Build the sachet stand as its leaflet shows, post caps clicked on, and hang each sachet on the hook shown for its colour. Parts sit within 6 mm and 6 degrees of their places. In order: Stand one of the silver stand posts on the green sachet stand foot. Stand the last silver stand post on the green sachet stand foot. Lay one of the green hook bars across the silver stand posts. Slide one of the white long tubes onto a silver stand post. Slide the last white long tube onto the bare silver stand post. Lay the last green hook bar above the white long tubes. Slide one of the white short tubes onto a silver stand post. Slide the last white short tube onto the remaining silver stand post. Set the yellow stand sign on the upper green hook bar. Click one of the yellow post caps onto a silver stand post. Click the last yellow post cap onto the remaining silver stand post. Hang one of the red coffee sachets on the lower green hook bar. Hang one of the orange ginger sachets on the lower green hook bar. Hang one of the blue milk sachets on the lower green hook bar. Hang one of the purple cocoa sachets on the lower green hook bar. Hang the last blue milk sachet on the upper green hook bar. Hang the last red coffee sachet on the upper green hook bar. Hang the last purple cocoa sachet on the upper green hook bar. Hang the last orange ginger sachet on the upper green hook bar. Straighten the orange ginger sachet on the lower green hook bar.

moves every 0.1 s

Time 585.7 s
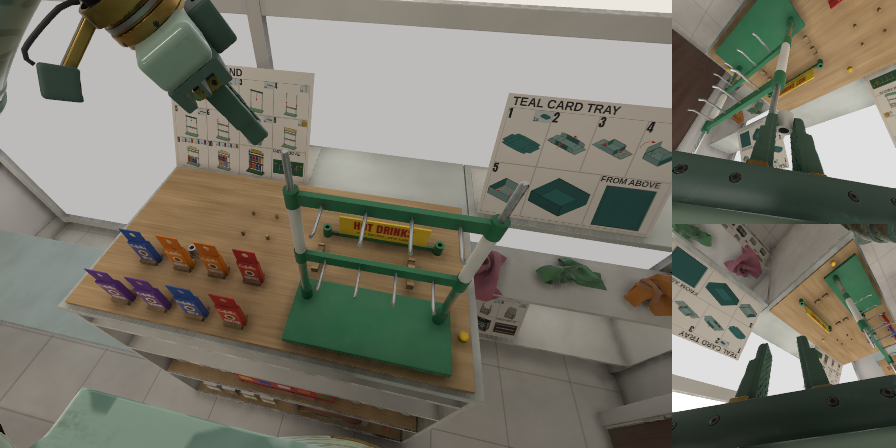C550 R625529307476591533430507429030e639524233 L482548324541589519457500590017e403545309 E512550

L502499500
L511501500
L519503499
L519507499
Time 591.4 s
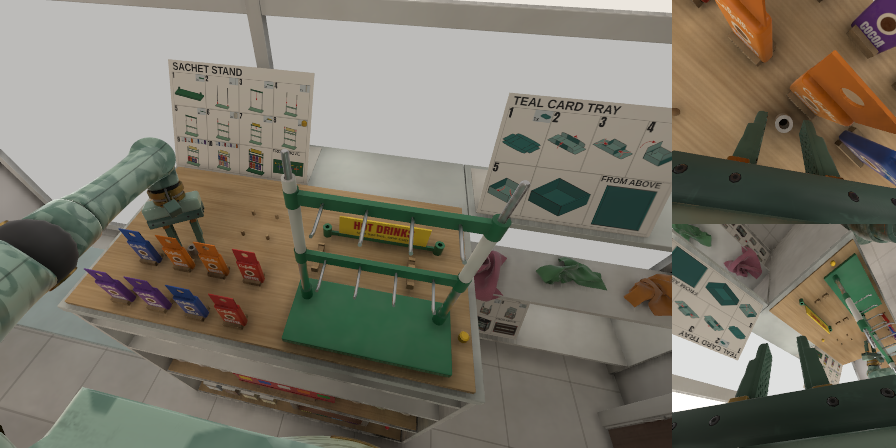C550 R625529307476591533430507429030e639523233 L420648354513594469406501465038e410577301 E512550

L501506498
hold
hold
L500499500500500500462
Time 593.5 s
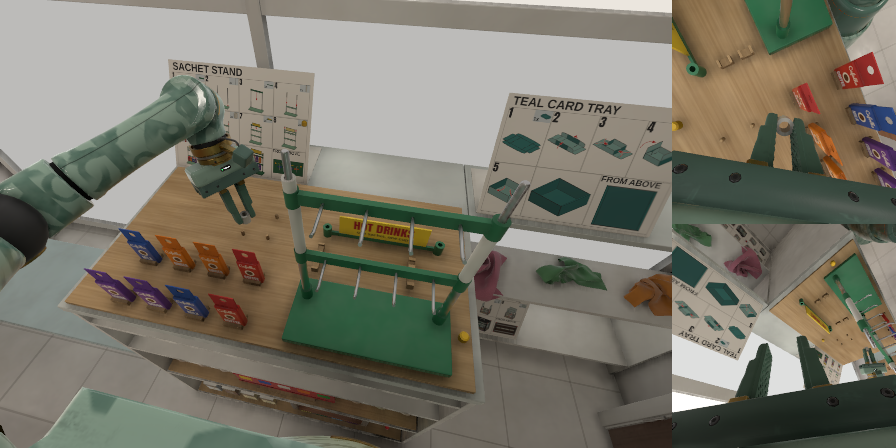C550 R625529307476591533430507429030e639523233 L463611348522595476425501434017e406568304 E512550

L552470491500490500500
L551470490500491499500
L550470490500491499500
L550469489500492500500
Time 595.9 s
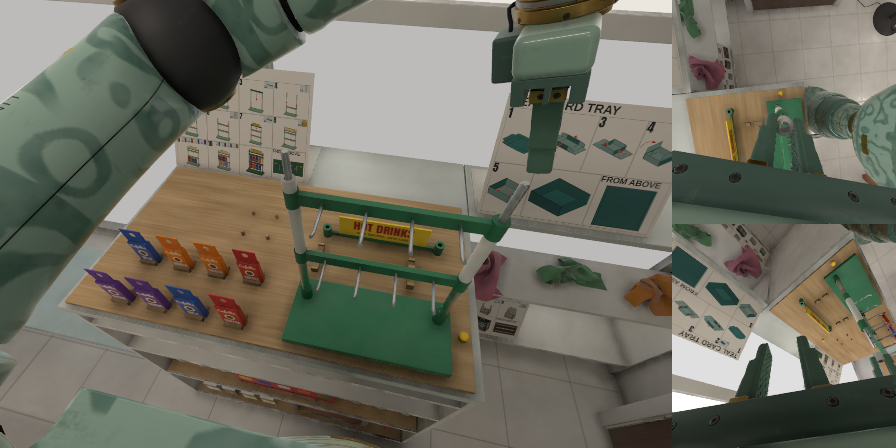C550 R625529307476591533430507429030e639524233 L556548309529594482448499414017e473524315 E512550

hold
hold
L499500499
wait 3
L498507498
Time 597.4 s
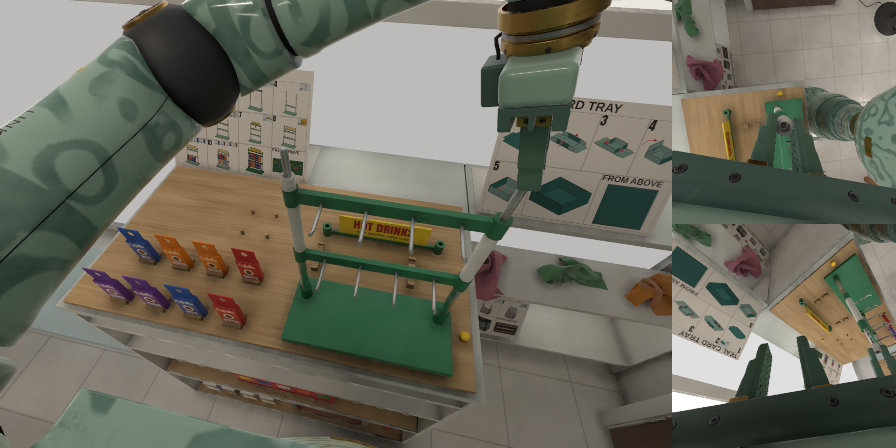C550 R625528307476591533430507429030e638523233 L556553308530594482449500414017e472528316 E512550

L499520499
L500527499
L500527500
L499522500
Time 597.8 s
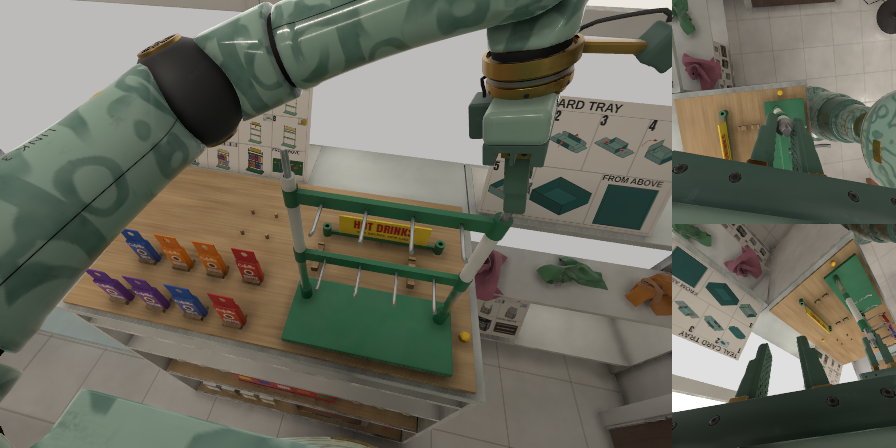C550 R625528307476591533430507429030e638523233 L556562308529594482449500414017e471535317 E512550

L499514499500500500514
L500507499
hold
hold
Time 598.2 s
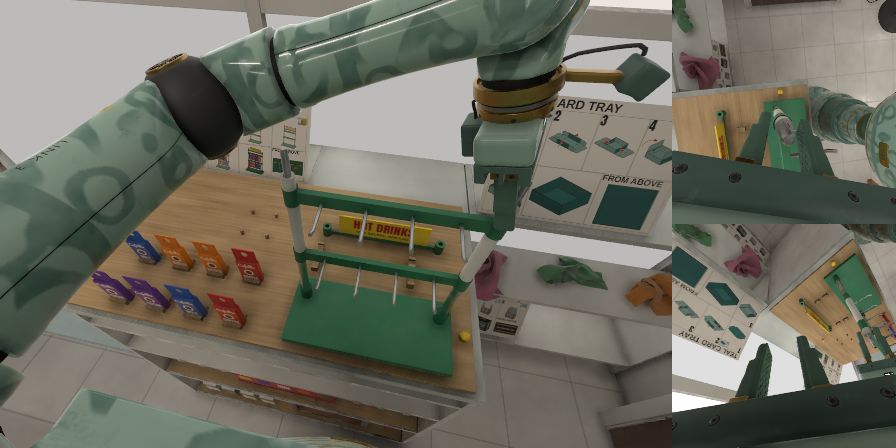C550 R625528307476591533430507429030e638523233 L556567308529594482449500414031e471538317 E512550

L499499500
hold
hold
hold
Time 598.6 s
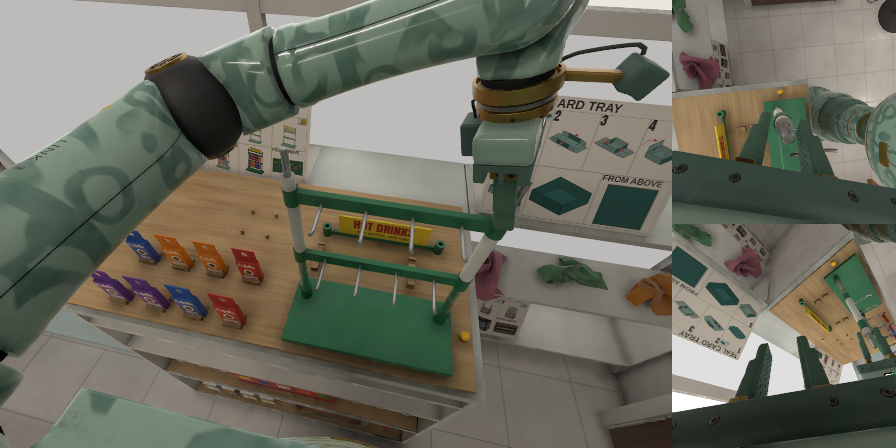C550 R625528307476591533430507429030e638523233 L555566308529594482449500414031e470538317 E512550

L496485502
L491472506500500500495
L486466513500498499500
L484472519500496498500
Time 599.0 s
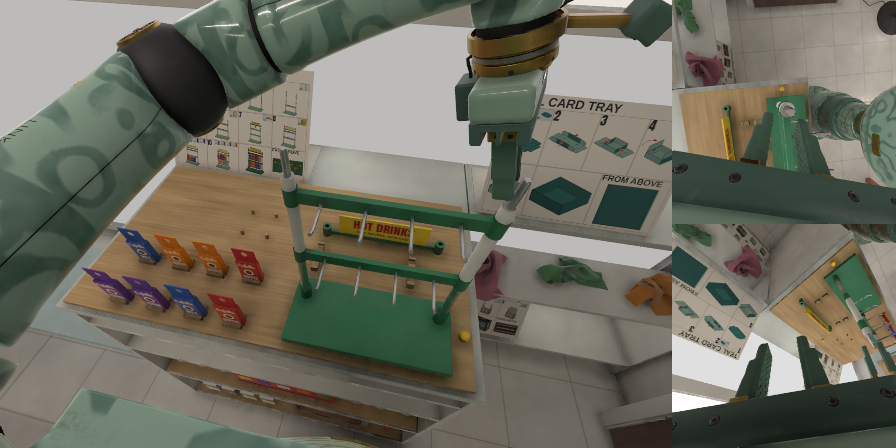C550 R625528307476591534430507429030e638523234 L551556312531594483450500413026e468532318 E512550

L483486527499494497500
L483503534499492496500
L482519539498490495500
L481530539498490494500
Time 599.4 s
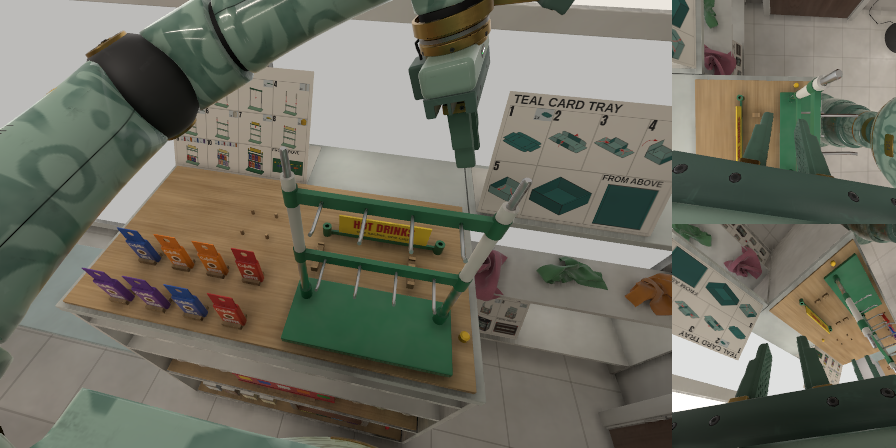C550 R625528307475591533430507429030e638523233 L544559327538591485461501408026e459535320 E512550

L480536537499490494500e474541502
L481539534500491494500e475541499
L481541531500492493500
L481543528500493493500
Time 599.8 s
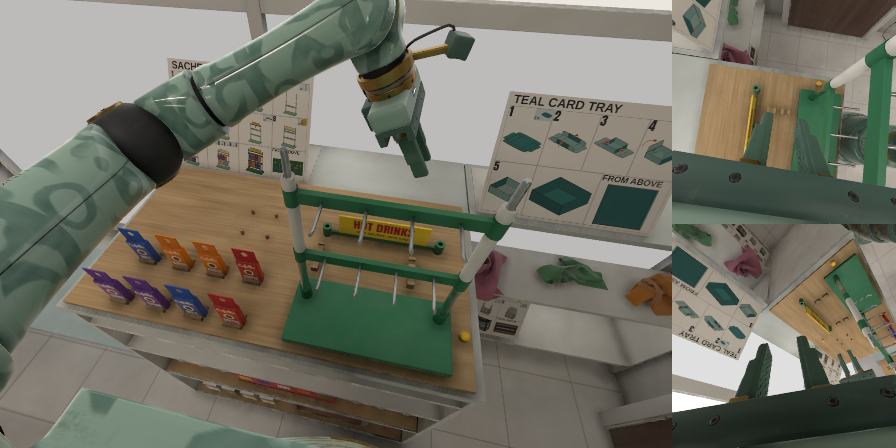C550 R625528307476591533430507429030e638523233 L536576341548587489473503404026e449551320 E512550

L481545526500494492500
L482546524501495492500
L482547522501496492500
L484547519501497491500
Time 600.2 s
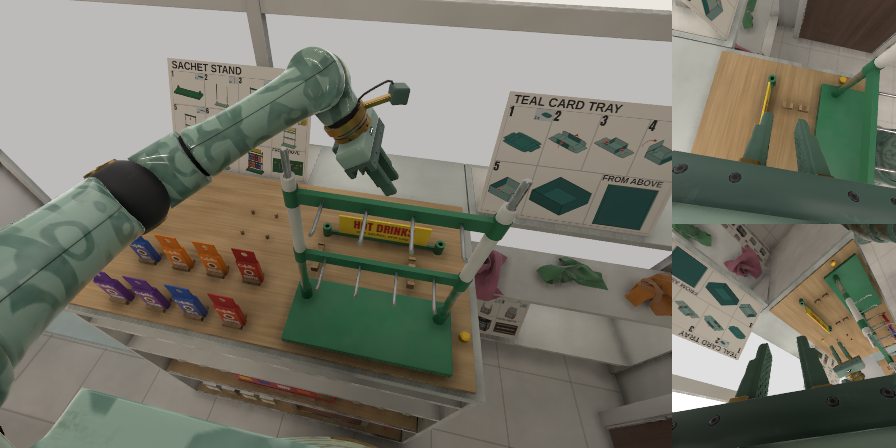C550 R625528307476591533430507429030e638523233 L529595351559581493480506402026e440567315 E512550

L486549518501499490500
L487550517501500490500
L490550516501501489500
L493548514502501489500
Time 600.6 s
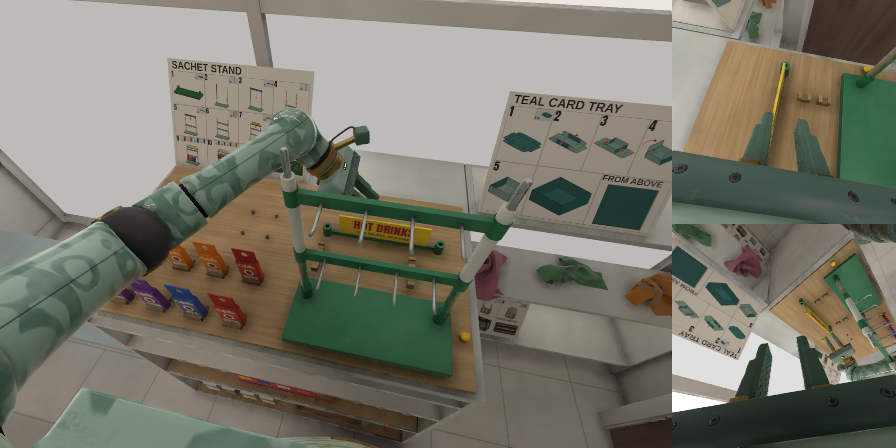C550 R625528307476591533430507429030e638523233 L524616358570571493480510402026e437580308 E512550

L497541511502501490500
L499531508501501492500
L500516504501501495500
hold
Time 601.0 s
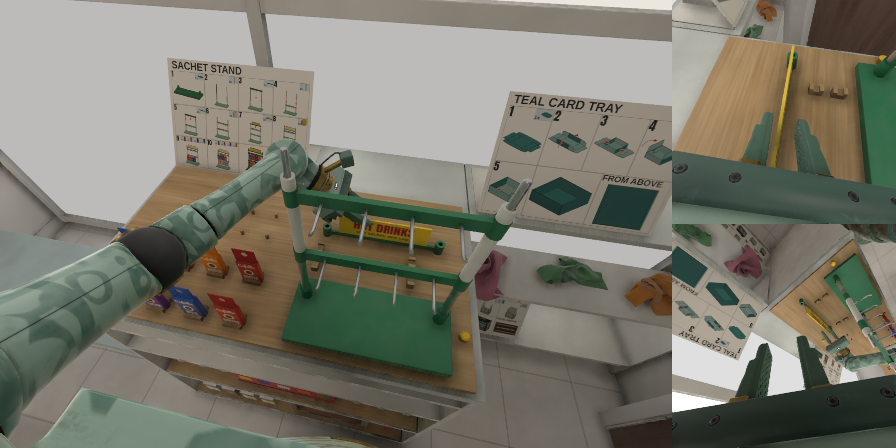C550 R625528307476591533430507429030e638523233 L523627361577564493480513403026e441586305 E512550

L501499500
hold
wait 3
L500499500
L500498500
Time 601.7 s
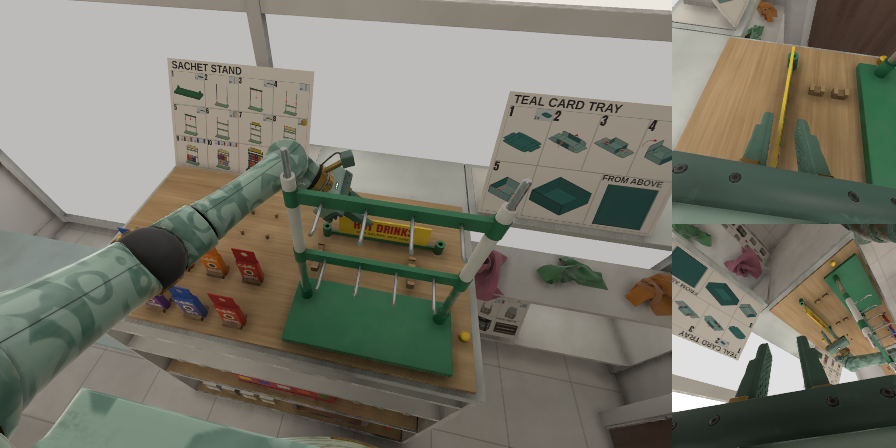C550 R625528307476591533430507429030e638523233 L524627361577564493480513403026e442586305 E512550

hold
L500499500
hold
hold
L510509499
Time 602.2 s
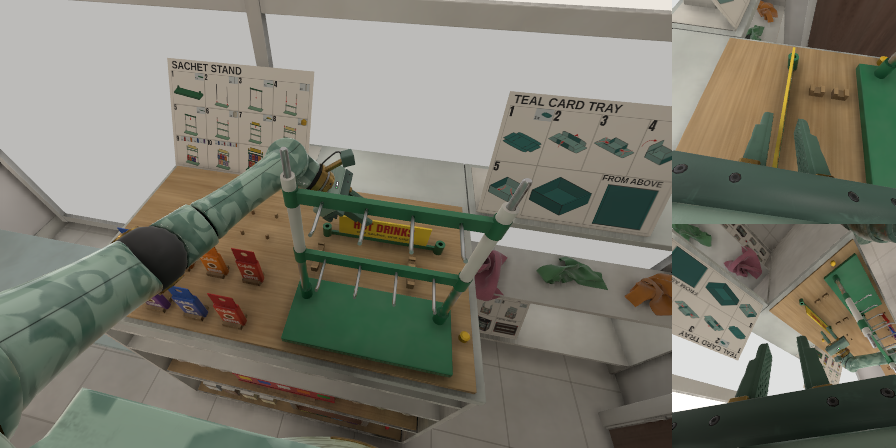C550 R625528307476591533430507429030e638523233 L524627361577564493480513403026e442586305 E512550

L520517498499500501500
L523520497
L520517497
L514513498
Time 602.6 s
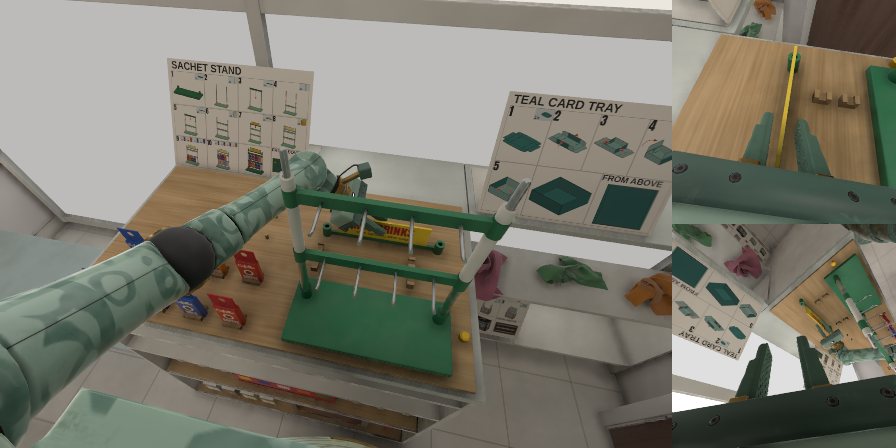C550 R625528307476591533430507429030e638523233 L533635360576564492480512403026e451586304 E512550

L510508499501500500474
hold
L502501499
hold
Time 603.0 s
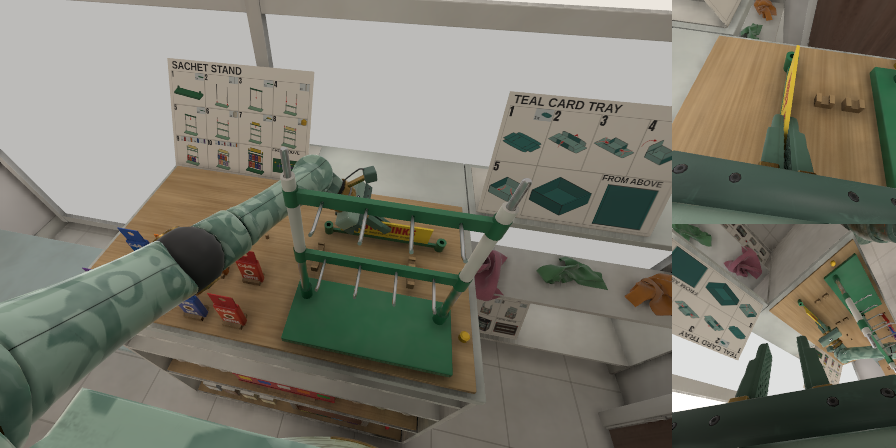C550 R625528307476591533430507429030e638523233 L535636360576564492480513403003e455585304 E512550

L499499499
L499489499
L498476499
L496461494499500500500
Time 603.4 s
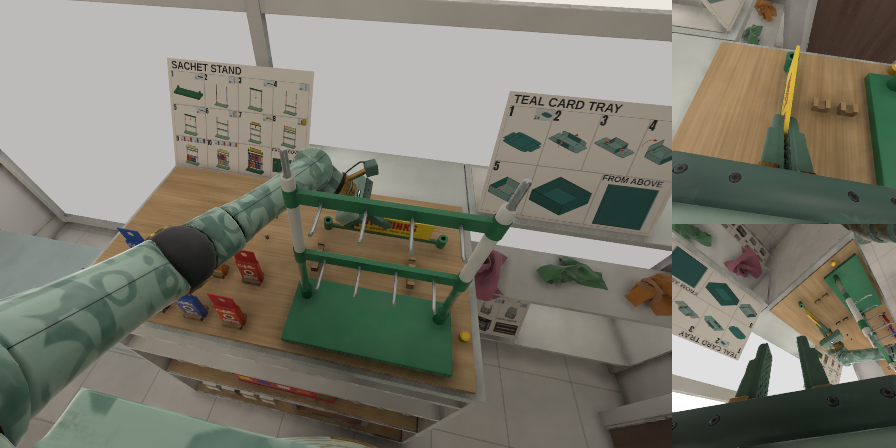C550 R625528307475591533430507429030e638523233 L534630360576565493480512403003e452585305 E512550

L492453487
L491447482
L491443480498501499500
L492442480497501500500
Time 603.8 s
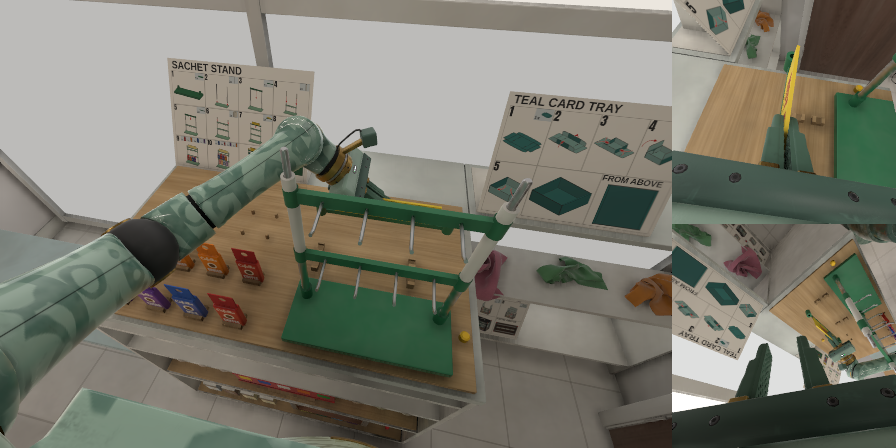C550 R625528307475591533430507429030e638523233 L531608353576565492480511403003e439583306 E512550

L492442480
L493442479498501500500
L494442478497501499500
L495442477497500500500
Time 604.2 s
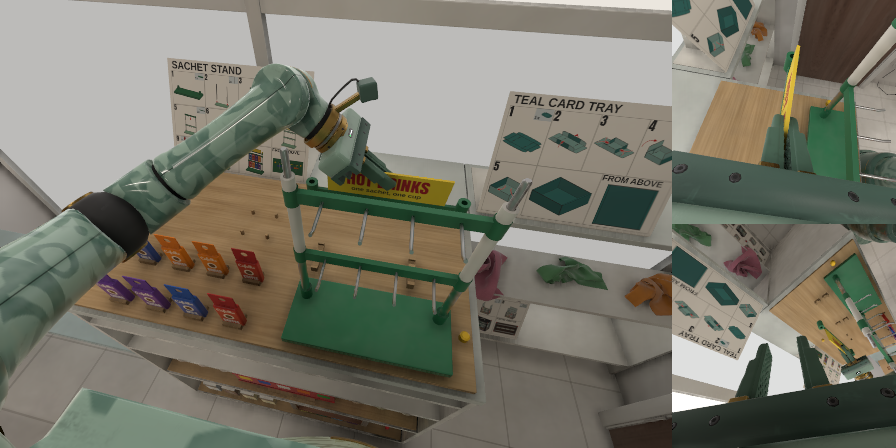C550 R625528307475591533430507429030e638523233 L528584344576565490480508402003e431575310 E512550

L495442476497500500500
L496443476497501500500
L497443475497501500500
L498443474497501500500
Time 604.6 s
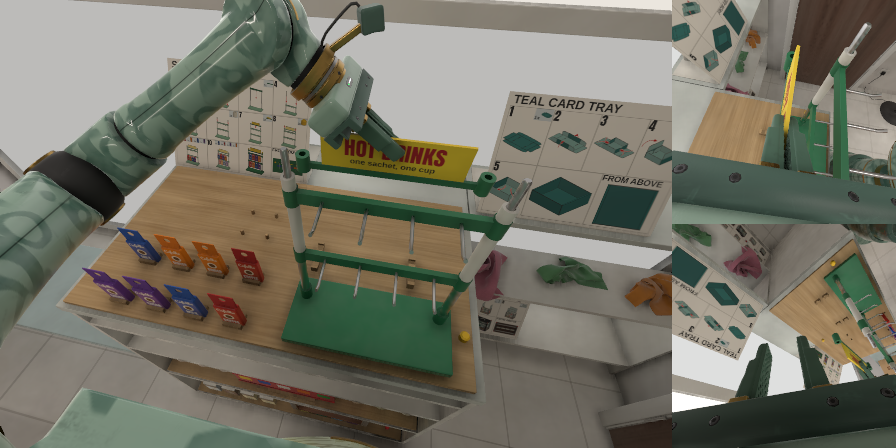C550 R625528307476591533430507429030e638523233 L526561334575565488480505402003e427563315 E512550

L499443472497501500500
L499445469497501500500
L498450467497501501500
L496462468
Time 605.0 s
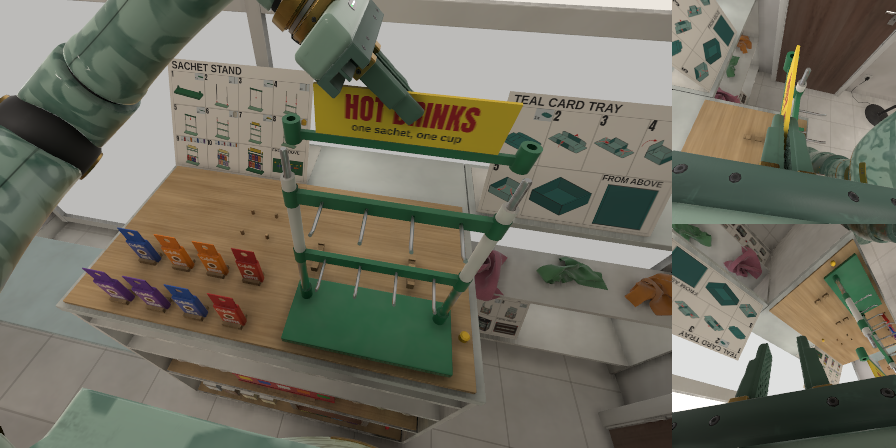C550 R625528307476591533430507429030e638523233 L526540322574566485479501402003e427548318 E512550

L494474472498501500500
L495487483
L498495493
hold
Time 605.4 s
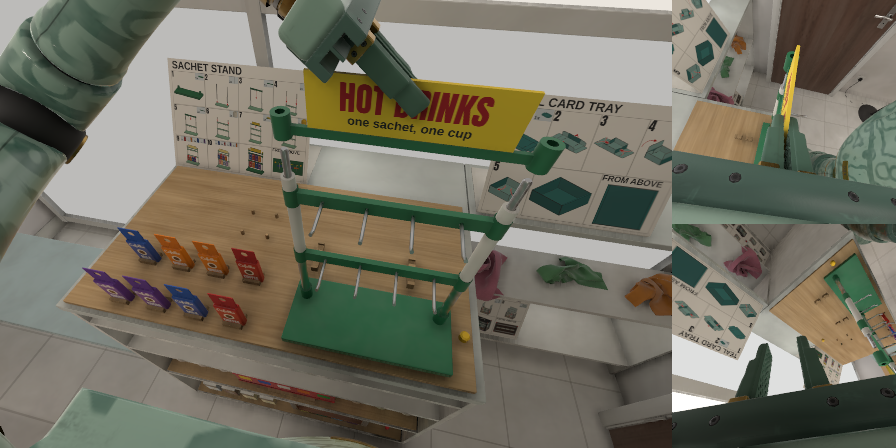C550 R625528307476591533430507429030e638523233 L524536316574565484479500402003e425543318 E512550

hold
L499505499
L498510498
L498511499
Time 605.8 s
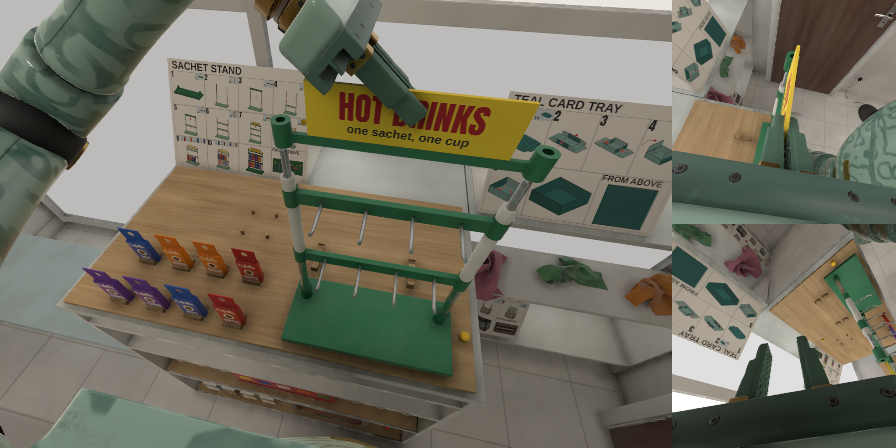C550 R625528307476591533430507429030e638523233 L524538315574565484479500402003e425544318 E512550

L499508500
L500507500
L500506499
hold
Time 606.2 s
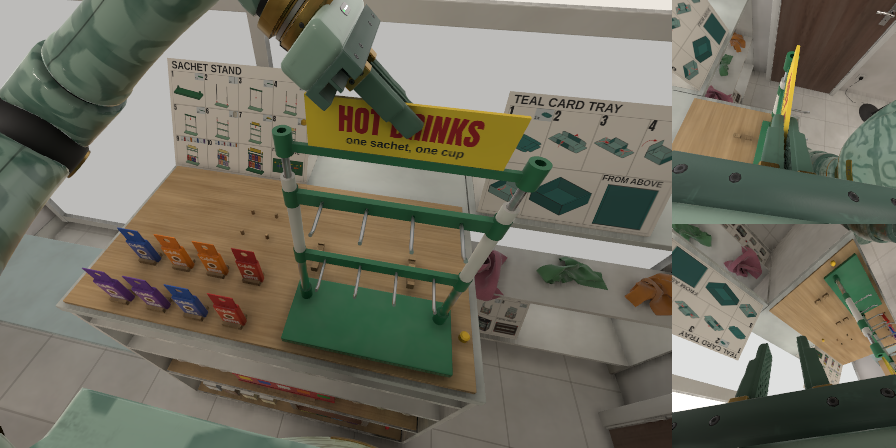C550 R625528307476591533430507429030e638523233 L524541316574565484479500402003e424547318 E512550

L499501500
hold
hold
L500506499
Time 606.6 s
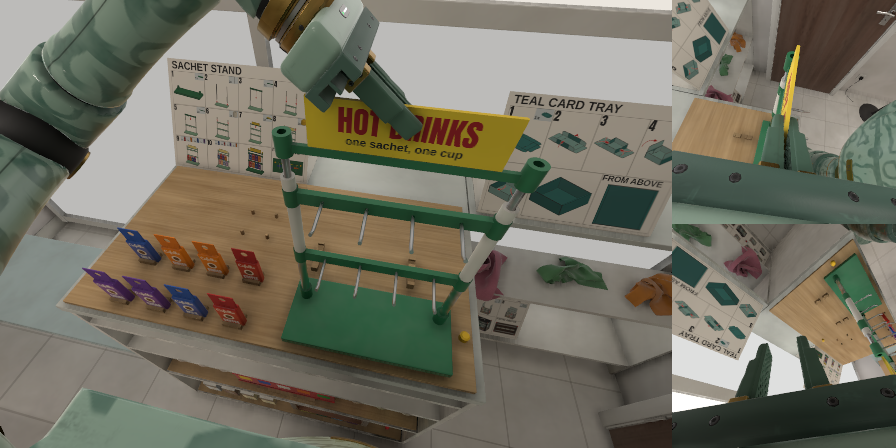C550 R625528307476591533430507429030e638523233 L524542316574565484479500402003e424547318 E512550

L500513499
L500515500
L499512500
L499511499
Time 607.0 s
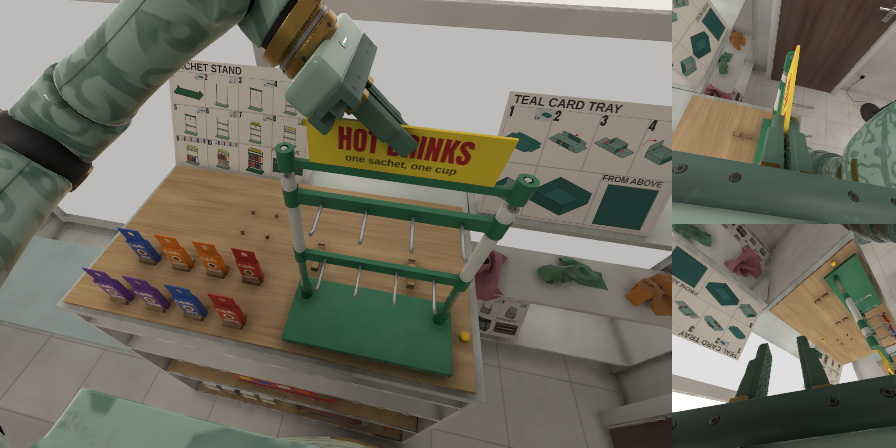C550 R625528307476591533430507429030e638523233 L524548316574565484479500402003e423551317 E512550

L500510499500500500515
L500507499
hold
hold
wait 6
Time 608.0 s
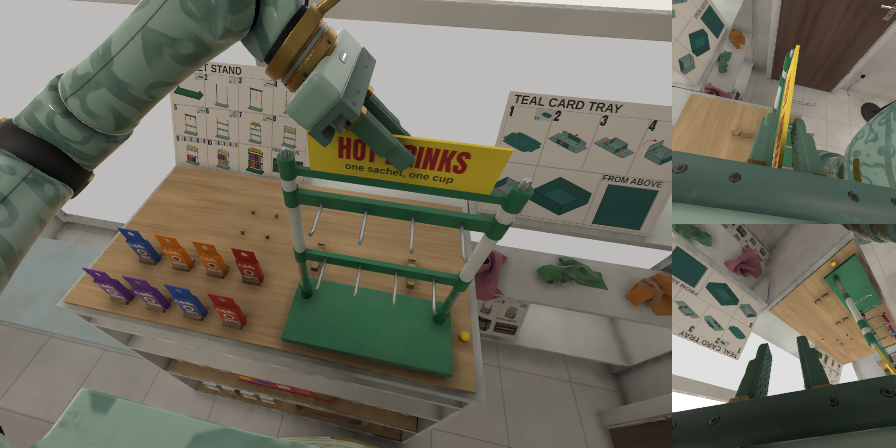C550 R625528307476591533430507429030e638523233 L524550316574565484479500402018e422553316 E512550

L488490502
L477479507500500499510
L476474515499497496500
L483479525498493494518
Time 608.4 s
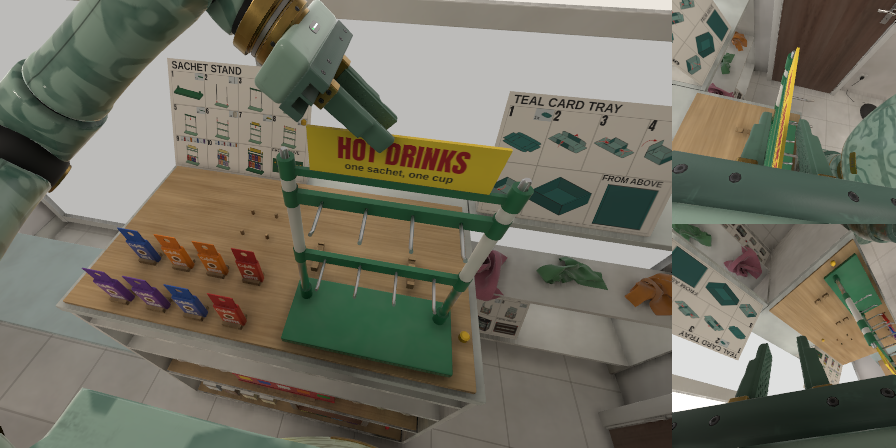C550 R625528307476591534430507429030e638523233 L517543319576563485480500402028e417550315 E512550

L492492536499488491500
L497507544499484490500e493524492
L494525547500482492500
L489537546500480494500
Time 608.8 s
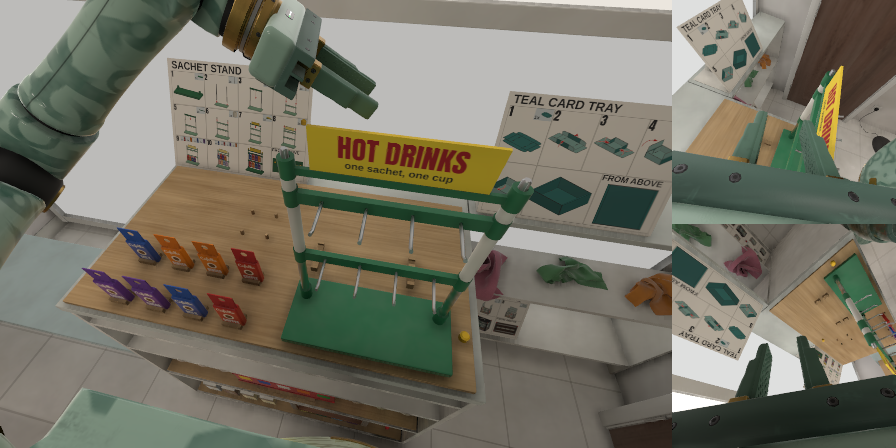C550 R625528307475591533430507429030e638523233 L514545336584554500500499400038e413557312 E512550

L485544542501480497500
L483548537501481500500
L481550534500482502500
L480552532499482502500
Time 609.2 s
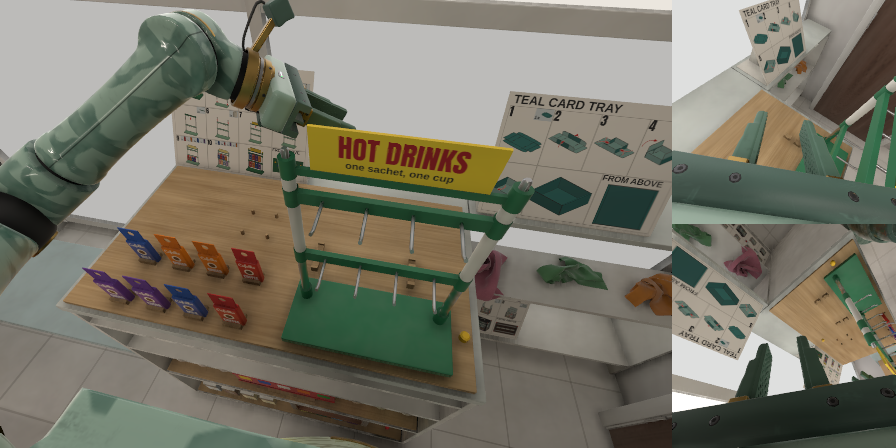C550 R625528307476591533430507429030e638523233 L508564352582552523527499404038e408568305 E512550

L479553531499483503500
L479554529499483505500
L478554528498483506500
L479554527497484506500
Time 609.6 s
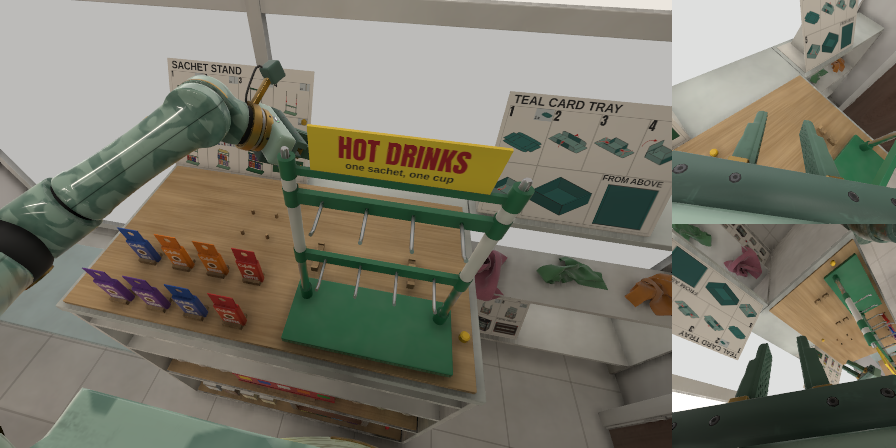C550 R625528307476591533430507429030e638523233 L499586365571558540549499413038e406575299 E512550

L479555526496484506500e508519492
L479555526496484506500
L479556525495483507500
L480556525494483507500
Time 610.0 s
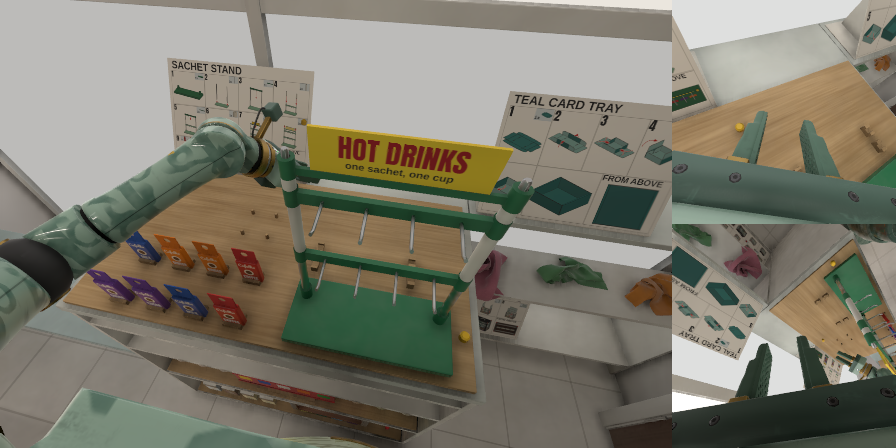C550 R625528307476591533430507429030e638523233 L490609376556566550567499426038e409582297 E512550

L480556524494484507500
L481554523494484506500
L485546519494486505500
L489535514495489504500
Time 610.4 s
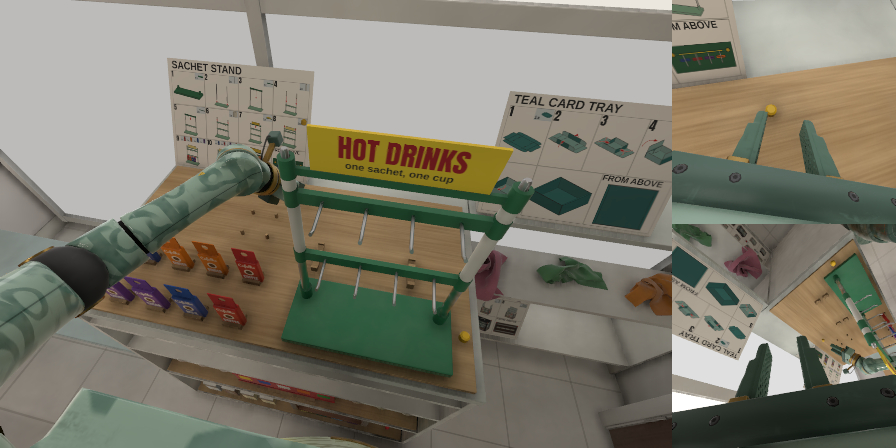C550 R625528307476591533430507429030e638523233 L483631386539575553582498442038e418587297 E512550

L494519508497494503500
L498507502
hold
hold
